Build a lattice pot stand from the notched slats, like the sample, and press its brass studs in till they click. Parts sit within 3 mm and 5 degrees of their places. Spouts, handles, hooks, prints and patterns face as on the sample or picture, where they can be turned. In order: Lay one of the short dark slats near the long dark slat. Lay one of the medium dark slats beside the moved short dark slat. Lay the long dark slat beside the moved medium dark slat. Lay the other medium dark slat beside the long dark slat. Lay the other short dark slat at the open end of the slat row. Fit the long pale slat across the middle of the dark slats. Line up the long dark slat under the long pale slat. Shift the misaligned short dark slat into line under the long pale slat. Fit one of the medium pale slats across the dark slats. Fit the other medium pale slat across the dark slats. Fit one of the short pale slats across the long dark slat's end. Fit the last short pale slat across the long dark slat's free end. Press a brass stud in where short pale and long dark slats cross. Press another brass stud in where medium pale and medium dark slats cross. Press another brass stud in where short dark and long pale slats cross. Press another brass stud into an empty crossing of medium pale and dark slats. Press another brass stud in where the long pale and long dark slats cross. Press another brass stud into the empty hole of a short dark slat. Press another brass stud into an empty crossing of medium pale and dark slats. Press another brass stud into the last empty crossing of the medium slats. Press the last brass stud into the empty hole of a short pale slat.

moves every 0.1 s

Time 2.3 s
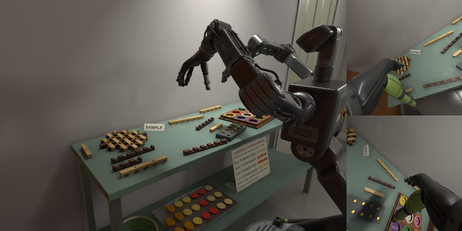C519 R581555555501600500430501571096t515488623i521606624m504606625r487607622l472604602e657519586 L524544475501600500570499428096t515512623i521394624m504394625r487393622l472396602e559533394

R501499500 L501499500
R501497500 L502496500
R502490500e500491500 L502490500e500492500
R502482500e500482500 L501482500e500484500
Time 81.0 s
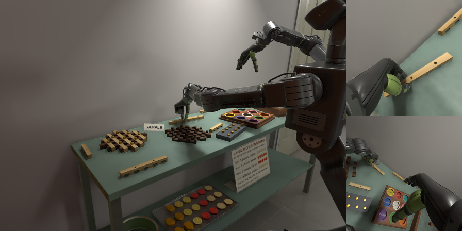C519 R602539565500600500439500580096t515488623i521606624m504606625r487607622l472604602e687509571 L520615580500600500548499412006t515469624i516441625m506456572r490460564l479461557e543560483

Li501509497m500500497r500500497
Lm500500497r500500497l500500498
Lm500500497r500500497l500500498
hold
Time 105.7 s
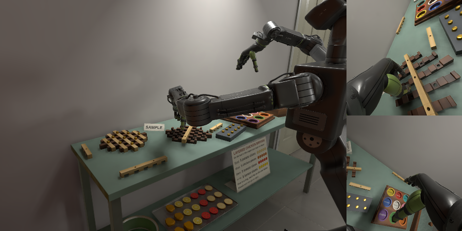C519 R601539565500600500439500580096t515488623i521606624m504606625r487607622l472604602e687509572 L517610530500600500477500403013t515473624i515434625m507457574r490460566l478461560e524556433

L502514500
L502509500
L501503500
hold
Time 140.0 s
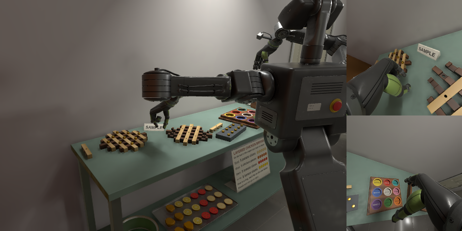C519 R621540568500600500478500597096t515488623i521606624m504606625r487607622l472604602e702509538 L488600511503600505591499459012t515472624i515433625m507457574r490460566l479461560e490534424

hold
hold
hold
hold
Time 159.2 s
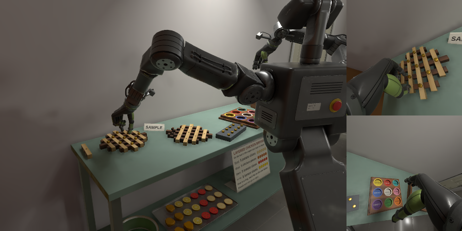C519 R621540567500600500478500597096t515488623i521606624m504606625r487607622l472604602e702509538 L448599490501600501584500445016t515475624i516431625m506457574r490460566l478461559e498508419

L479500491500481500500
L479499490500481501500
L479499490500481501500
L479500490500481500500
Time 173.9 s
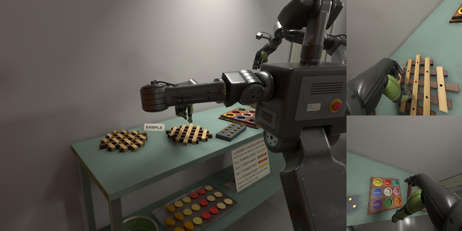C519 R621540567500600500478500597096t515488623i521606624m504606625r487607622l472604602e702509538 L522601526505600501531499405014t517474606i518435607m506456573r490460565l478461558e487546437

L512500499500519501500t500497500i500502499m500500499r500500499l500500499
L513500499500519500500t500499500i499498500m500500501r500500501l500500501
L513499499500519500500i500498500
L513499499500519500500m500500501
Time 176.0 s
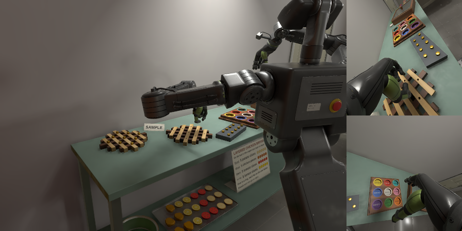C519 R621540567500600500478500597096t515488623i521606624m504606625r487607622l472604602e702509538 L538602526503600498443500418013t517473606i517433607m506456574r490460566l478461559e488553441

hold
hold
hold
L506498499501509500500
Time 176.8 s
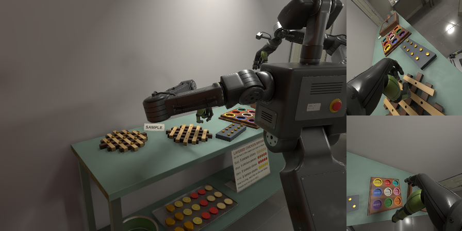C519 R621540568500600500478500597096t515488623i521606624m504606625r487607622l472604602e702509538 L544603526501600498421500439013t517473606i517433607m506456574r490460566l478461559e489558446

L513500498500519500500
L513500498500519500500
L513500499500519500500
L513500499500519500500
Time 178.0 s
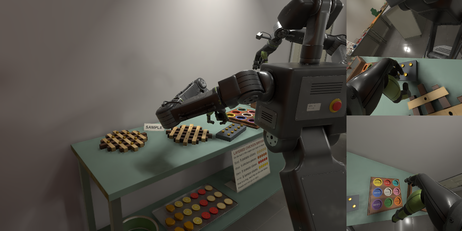C519 R621540567500600500478500597096t515488623i521606624m504606625r487607622l472604602e702509538 L560605525500600499402500521013t517473606i517433607m506456574r490460566l478461559e498574472

L512502499500519500500
L512503499500519500500
L513503499500518500500
L512503499500517500500
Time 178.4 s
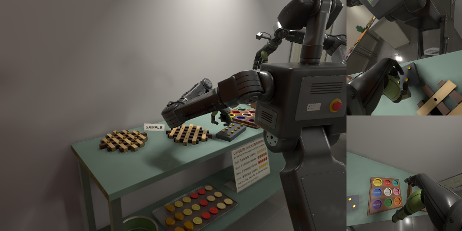C519 R621540568500600500478500597096t515488623i521606624m504606625r487607622l472604602e702509538 L565607525500600500412500548013t517473606i517433607m506456574r490460566l478461559e504576480

L510503499500516500500
L508505499500513500500e507499512
L506505499501509500500e503496508
Le500495505
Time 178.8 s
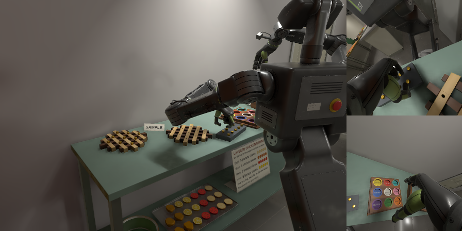C519 R621540568500600500478500597096t515488623i521606624m504606625r487607622l472604602e702509538 L568609525500600500422500563013t517473606i517433607m506456574r490460566l478461559e507576486

L501500499500501500500
hold
hold
hold
L503505501e501499502
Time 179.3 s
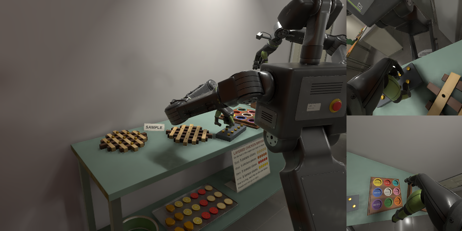C519 R621540568500600500478500597096t515488623i521606624m504606625r487607622l472604602e702509538 L568609525500600500422500563013t517473606i517433607m506456574r490460566l478461559e507575486

L504511503
L503512502
L502511500
L501508499
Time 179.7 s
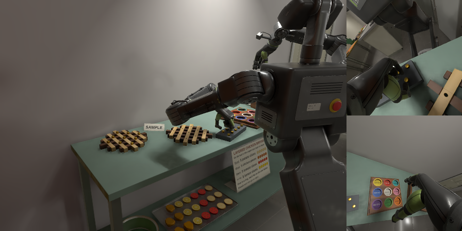C519 R621540568500600500478500597096t515488623i521606624m504606625r487607622l472604602e702509538 L569614526500600500422500563013t517473606i517433607m506456574r490460566l478461559e508577486

L500505499
hold
hold
hold
L500500499
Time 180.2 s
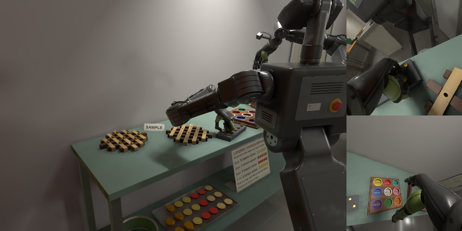C519 R621540568500600500478500597096t515488623i521606624m504606625r487607622l472604602e702509538 L569616526500600500422500563013t517473606i517433607m506456574r490460566l478461559e508577486

L500501499
hold
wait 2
L501500499
L501501499
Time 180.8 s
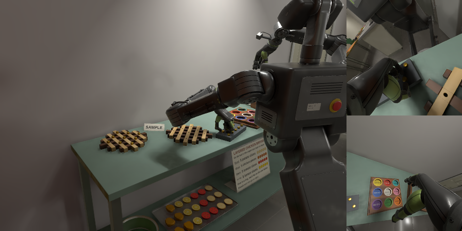C519 R621540568500600500478500597096t515488623i521606624m504606625r487607622l472604602e702509538 L569616526500600500422500563013t517473606i518433607m506456574r490460566l478461559e508577486

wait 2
L500501499i499500501
hold
L500499499t500500501i499499502
L500496499t500496501i500504502
Lt500495500i500504501
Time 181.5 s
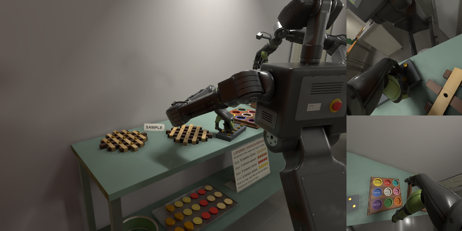C519 R621540568500600500478500597096t515488623i521606624m504606625r487607622l472604602e702509538 L569616526500600500422500563012t517472607i517434608m506456574r490460566l478461559e508577486

Li501506500
Li501506500
Li501506499
Lt501498500i501506499
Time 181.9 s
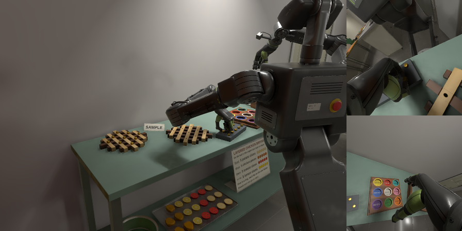C519 R621540568500600500478500597096t515488623i521606624m504606625r487607622l472604602e702509538 L569616526500600500422500563004t517468606i518441608m506456574r490460566l478461559e508577486

Lt501501500i500501499
Lt501497498i501503498m500500499r500500499l501500499
Lt501493496i501506496m500500497r500500497l501500497
Lt500492496i501508496
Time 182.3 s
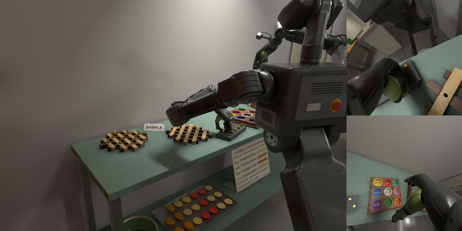C519 R621540568500600500478500597096t515488623i521606624m504606625r487607622l472604602e702509538 L569616526500600500422500563002t518467606i519443608m506456573r490460565l479461558e508577486

L500498500m500500497r500500497l501500497
L500494500t500492496i502510495m500500497r500500497
L501490499m500500497r500500497l500500498
L501486499m500500497r500500497l500500498
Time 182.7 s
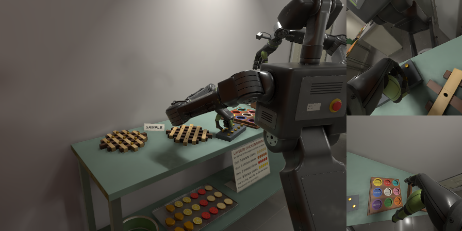C519 R621540568500600500478500597096t515488623i521606624m504606625r487607622l472604602e702509538 L569614526500600500422500563002t518466606i518442608m506456569r490460561l479461555e508577486

L498482499500499500500
L488479500500495500500m500500497r500499497l500499498
L475479502500491499500
L462483503500487499500m500500497
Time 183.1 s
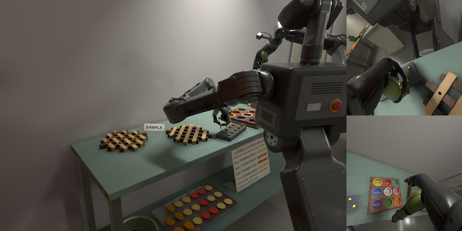C519 R621540568500600500478500597096t515488623i521606624m504606625r487607622l472604602e702509538 L564606526501600500418500557002t518466606i519442608m507456565r490460558l479460552e504573484

L453487504500483499500m500499498r499499499l500499499
L449491504500482499500
L449495504500482499500
L450498504500482499500m500499499r500498499l500499499
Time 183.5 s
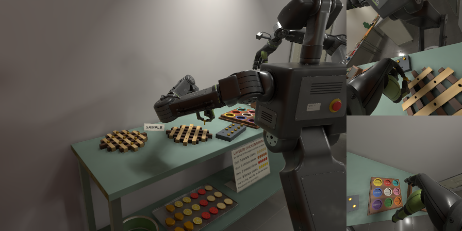C519 R621540567500600500478500597096t515488623i521606624m504606625r487607622l472604602e702509538 L545602528502600500407502537002t518466606i519442608m507455563r490459557l478459552e495567472

L450499505500482499500
L450501505500482499500
L451503505500483499500e493490485
L454506504500484500500
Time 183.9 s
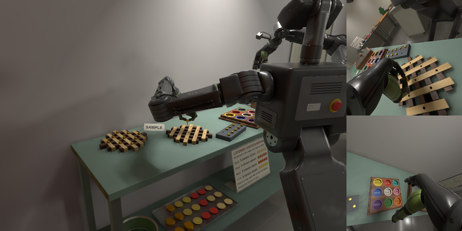C519 R621540567500600500478500597096t515488623i521606624m504606625r487607622l472604602e702509538 L519603531505600500400505507003t518466606i519442608m506454563r490457556l478458551e491563463

L460509503500485500500
L471511502501489500500
L482511501501493500500
L492507501500496501500
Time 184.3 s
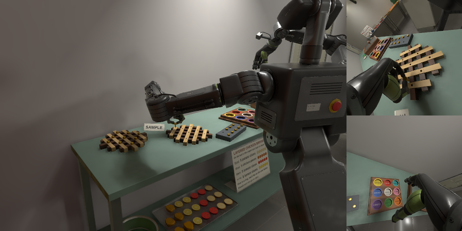C519 R620539567500600500478500597096t515488623i521606624m504606625r487607622l472604602e702509538 L505608533505600502401505489003t518466606i519442608m506454563r490457556l478458551e491562460

hold
L501499499
hold
L501499499
hold
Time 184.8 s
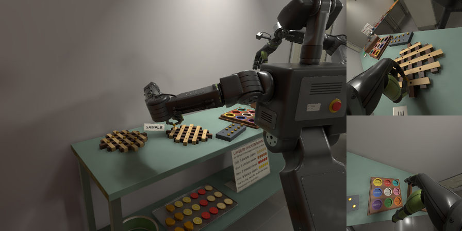C519 R621540567500600500478500597096t515488623i521606624m504606625r487607622l472604602e702509538 L505609533504600501401504488003t518466606i519442608m506454563r490457556l478458551e491562460

Lt501490495i503512493
L499501500t502484491i504518488m500501501l500500501
L498504500t502483490i500519487
L499506500t503483490i497518488
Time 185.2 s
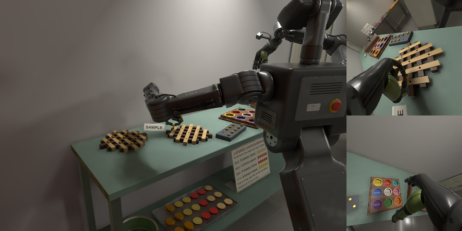C519 R621540567500600500478500597096t515488623i521606624m504606625r487607622l472604602e702509538 L504610533504600501401505488002t516466606i520443609m507455563r490457556l478458551e491563461

L500507500t503488493i501515491m500499499r500499499l500500499
L501506499t502492496i501511494
L501504499
Lt502490495i503512493l501500500
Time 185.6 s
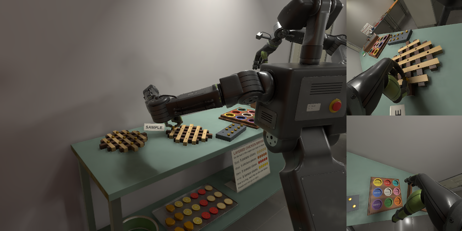C519 R621539567500600500478500597096t515488623i521606624m504606625r487607622l472604602e702509538 L504613533504600502401505488003t517466606i518443609m506454562r490456555l477458550e491564461

Lt502488494i503514492
Lt502486493i502516490
Lt503485492i499517488
Lt503483490i503519487
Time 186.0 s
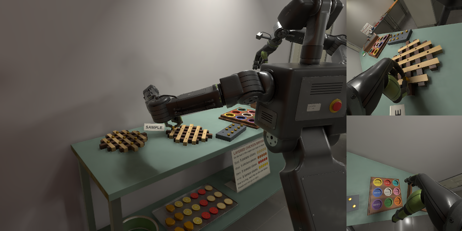C519 R621540567500600500478500597096t515488623i521606624m504606625r487607622l472604602e702509538 L504613533504600501401504488002t517466606i518443609m506454562r490456555l478458550e491564461

Lt503481489i505520486
hold
L501498499
L501495499
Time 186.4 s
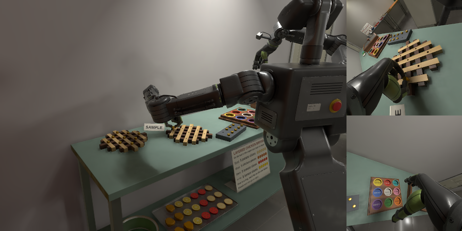C519 R621540567500600500478500597096t515488623i521606624m504606625r487607622l472604602e702509538 L504613533504600501401504488002t518466606i518443609m506454562r490456555l478458550e491564461

L502495499
L502496499
hold
hold
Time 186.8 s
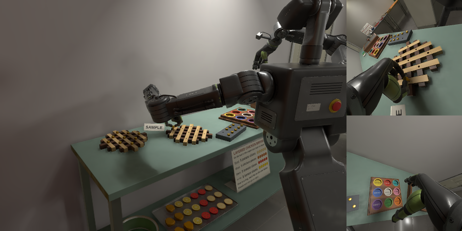C519 R621540567500600500478500597096t515488623i521606624m504606625r487607622l472604602e702509538 L504612533504600501401504488002t518466606i518443609m506454562r490456555l478458550e491563461

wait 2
L501499499501500500500
L501502499
L501505499
hold
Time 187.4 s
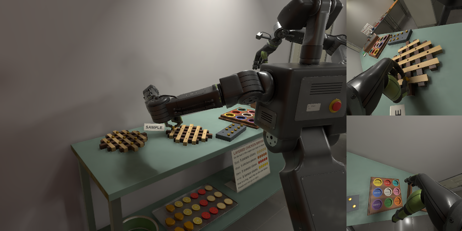C519 R621540567500600500478500597096t515488623i521606624m504606625r487607622l472604602e702509538 L504613533504600502401505488002t518466606i518443609m506454562r490456555l478458550e491564460

hold
hold
L501498499
L501495499
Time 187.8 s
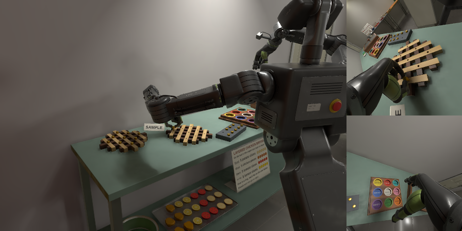C519 R621540567500600500478500597096t515488623i521606624m504606625r487607622l472604602e702509538 L504613533504600502401505488002t518466606i518443609m506454562r490456555l478458550e491564461

hold
L501496499
hold
hold
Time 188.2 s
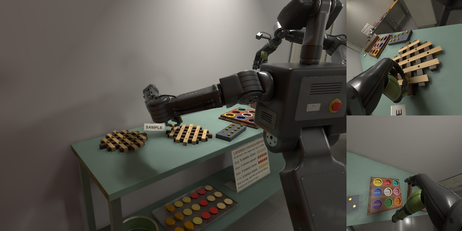C519 R621540567500600500478500597096t515488623i521606624m504606625r487607622l472604602e702509538 L504612533504600502401505488002t518466606i518443609m506454562r490456555l478458550e491563460

hold
L502499499
L502500499
L502502498
L501505499
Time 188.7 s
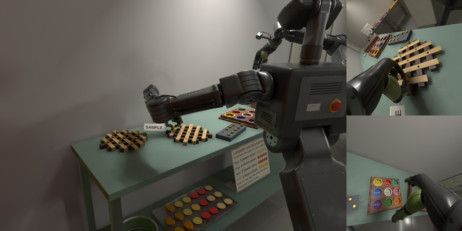C519 R621540567500600500478500597096t515488623i521606624m504606625r487607622l472604602e702509538 L504613533504600502401505488002t518466606i518443609m506454562r490456555l478458550e491564460

L501503499
L501502499499500500500
hold
hold
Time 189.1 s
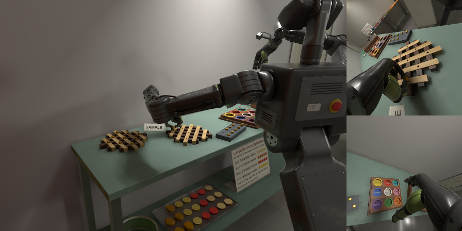C519 R621540567500600500478500597096t515488623i521606624m504606625r487607622l472604602e702509538 L504613533505600502401505488002t518466606i518443609m506454562r490456555l478458550e491564461

L501498499t502482490
L501495499
L501495499
hold
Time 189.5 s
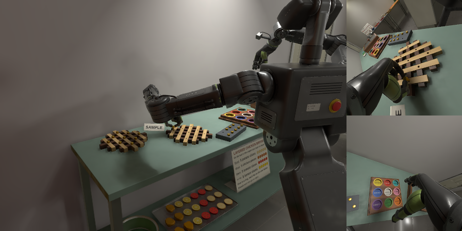C519 R620540568500600500478500597096t515488623i521606624m504606625r487607622l472604602e702509538 L504612533505600501401505488002t518466606i518443609m506454562r490456555l478458550e491564461

hold
hold
hold
L501498501
L501499502
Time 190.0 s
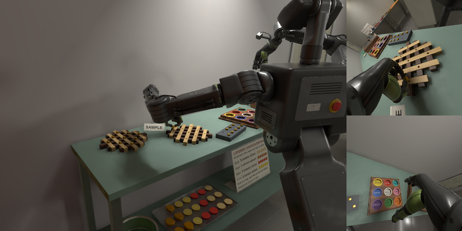C519 R621540567500600500478500597096t515488623i521606624m504606625r487607622l472604602e702509538 L504612533505600501401505488002t518466606i518443609m506454562r490456555l478458550e491564461

L501502501
L501504500
L501503499
hold
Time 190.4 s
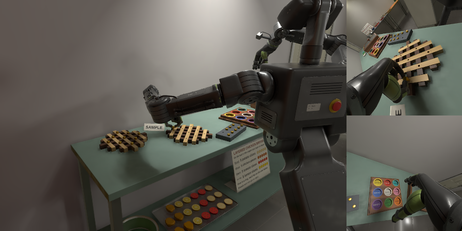C519 R621540567500600500478500597096t515488623i521606624m504606625r487607622l472604602e702509538 L504613534505600501401505488002t518466606i518443609m506454562r490456555l478458550e492564461

hold
hold
L501498499
L501495499
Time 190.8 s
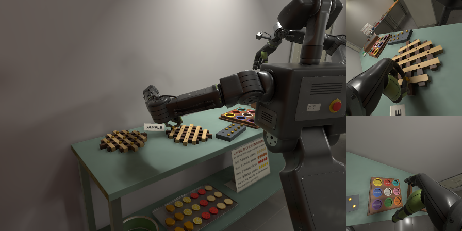C519 R621540567500600500478500597096t515488623i521606624m504606625r487607622l472604602e702509538 L504613533505600501401505488002t517466606i518443609m506454562r490456555l478458550e492564461

L502494499
L502496499
hold
hold
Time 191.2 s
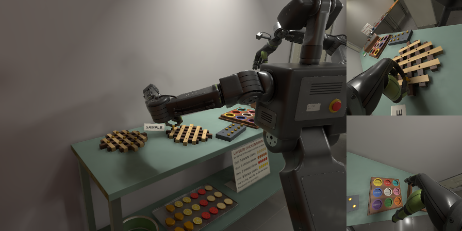C519 R621540567500600500478500597096t515488623i521606624m504606625r487607622l472604602e702509538 L504612533505600501401505488002t517466606i518443609m506454562r490456555l478458550e491564461

hold
L502499500506500501500
L502499499510500501500
L501499498508500501500
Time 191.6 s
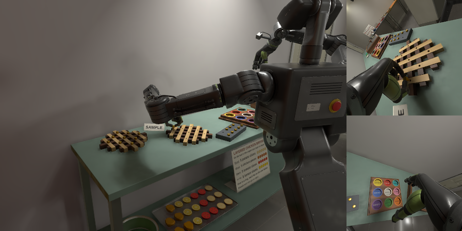C519 R621540568500600500478500597096t515488623i521606624m504606625r487607622l472604602e702509538 L504612534504599510401505489002t517466606i518443609m506454562r490456555l478458550e491563458

hold
hold
L502499500
hold
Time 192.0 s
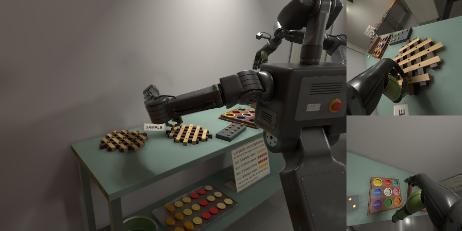C519 R621540568500600500478500597096t515488623i521606624m504606625r487607622l472604602e702509538 L504612534503599512401505489002t517466606i518443609m506454562r490456555l478458550e490563456

hold
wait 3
L501499499
L501502499
L501504499
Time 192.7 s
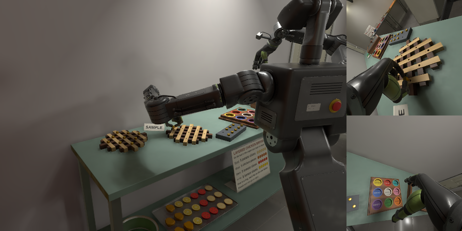C519 R621540567500600500478500597096t515488623i521606624m504606625r487607622l472604602e702509538 L504612534504599512401505489002t517466606i518443609m506454562r490456555l478458550e490563456

L501503499
hold
hold
hold
